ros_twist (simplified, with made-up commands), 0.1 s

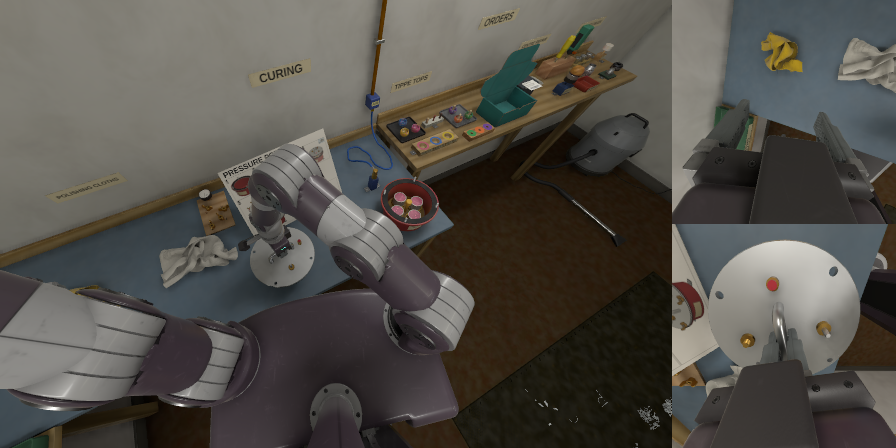R 378 102 107, 0 0 -100, -89 -45 0, 13. L 232 562 377, 21 46 -86, 30 -87 -39, 94. Base. Camera 8 -9 882, 49 -10 -87, -20 -98 0

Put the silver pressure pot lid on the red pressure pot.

right_twist: {linear: {x: 0.051, y: -0.198, z: 0.120}, angular: {x: 0.02, y: 0.00, z: 0.65}}
right_gripper: {position: 0.001}
left_twist: {linear: {x: 0.000, y: 0.000, z: 0.000}, angular: {x: 0.00, y: 0.00, z: 0.00}}
left_gripper: {position: 0.094}
cmd_vel: {linear: {x: 0.000, y: 0.000}, angular: {z: 0.00}}
